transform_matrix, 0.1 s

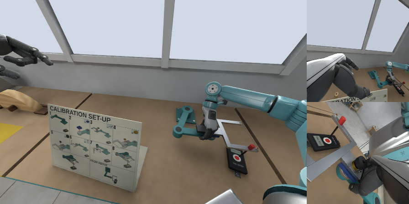R 354 -367 89, 8 16 -98, -88 47 0, 32, tips 16 24 124, 22 71 126, 5 71 125. L 499 172 452, -41 -71 -58, -87 50 0, 43, tips 15 -7 124, 15 -87 126, 6 -43 74. Base. Head -20 40. Camera 157 -29 549, 72 -26 -64, -34 -94 0
right matrix: -0.465 -0.881 0.084 0.354 -0.867 0.472 0.159 -0.367 -0.180 0.001 -0.984 0.089; gripper: 0.032; thumb: 0.016 0.024 0.124; index: 0.022 0.071 0.126; middle: 0.005 0.071 0.125
left matrix: -0.291 -0.866 -0.407 0.499 -0.498 0.501 -0.708 0.172 0.817 -0.003 -0.577 0.452; gripper: 0.043; thumb: 0.015 -0.007 0.124; index: 0.015 -0.087 0.126; middle: 0.006 -0.043 0.074
base: 0.000 0.000 0.000
head: -0.349 0.700

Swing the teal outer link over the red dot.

right matrix: -0.449 -0.889 0.089 0.356 -0.875 0.458 0.157 -0.368 -0.180 -0.007 -0.984 0.089; gripper: 0.033; thumb: 0.016 0.022 0.124; index: 0.023 0.072 0.126; middle: 0.005 0.072 0.125
left matrix: -0.291 -0.866 -0.408 0.499 -0.498 0.500 -0.708 0.172 0.817 -0.003 -0.577 0.452; middle: 0.006 -0.043 0.073
